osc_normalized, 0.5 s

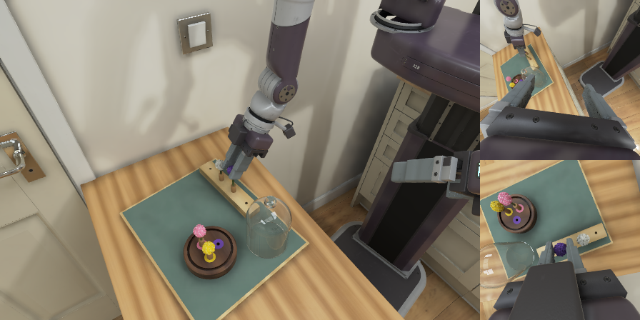R 466 -294 114, 47 -12 -88, -25 -97 1, 27. L 374 53 300, -20 -65 -73, -69 62 -37, 94. Camera 778 92 651, -46 -53 -71, -75 67 -1

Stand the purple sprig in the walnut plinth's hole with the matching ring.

[0.033, 0.021, 0.189, -0.002, -0.001, 0.014, 0.48, 0.000, 0.000, 0.000, 0.000, 0.000, 0.000, -1.00]
